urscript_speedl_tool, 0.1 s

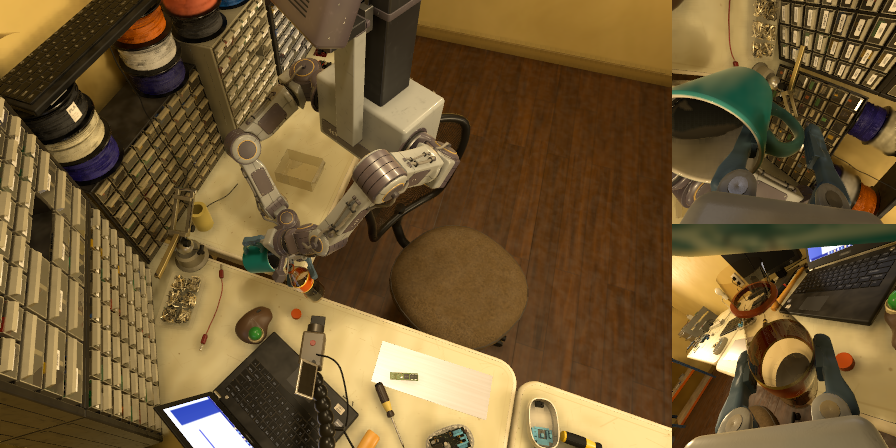R -124 1141 533, 24 21 -95, -91 40 -15, 58. L -233 995 556, -83 53 19, -52 -85 12, 41. Base. Camera 1282, -2 85 53, 100 2 0

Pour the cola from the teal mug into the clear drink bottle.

speedl(in_tool([0.000, 0.000, 0.000, 0.00, 0.00, 0.00]), a=5) # right
rq_move(70) # right
speedl(in_tool([0.000, 0.005, -0.020, -0.21, 0.01, 0.01]), a=5) # left
rq_move(143) # left
set_base([0.000, 0.000, 0.00])
